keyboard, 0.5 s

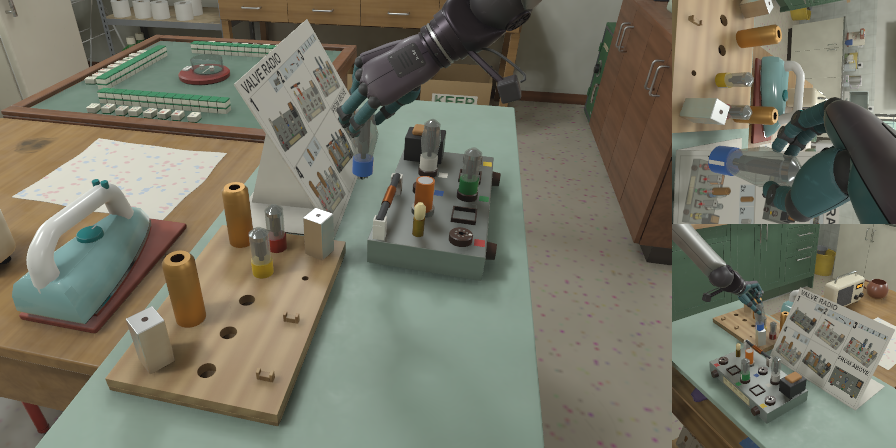R 39 298 704, -35 78 51, -83 0 -56, 29, tips 15 24 124, 24 68 125, 6 67 125, -10 43 56, -22 42 51. Base. Camera 525, -1 56 83, 100 1 0

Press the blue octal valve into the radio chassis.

> d77 f32 w68 x15 index -1 1 1
